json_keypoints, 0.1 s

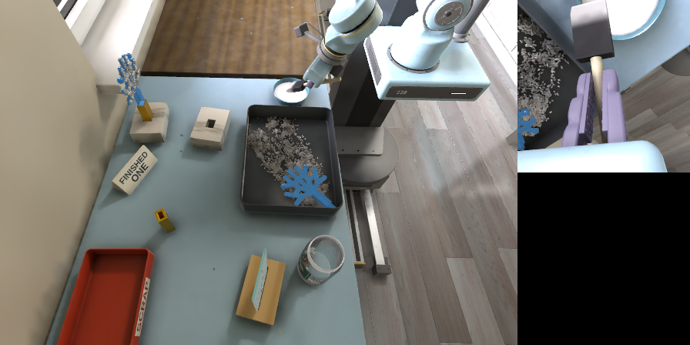R 287 -361 114, -14 -25 -96, -87 50 0, 9. Base. Camera 865 -497 614, -51 0 -86, -2 100 1
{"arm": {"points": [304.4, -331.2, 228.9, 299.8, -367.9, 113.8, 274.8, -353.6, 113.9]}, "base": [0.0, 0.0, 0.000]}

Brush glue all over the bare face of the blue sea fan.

{"arm": {"points": [356.7, -335.6, 239.3, 346.1, -369.4, 124.2, 329.5, -358.3, 124.3]}}
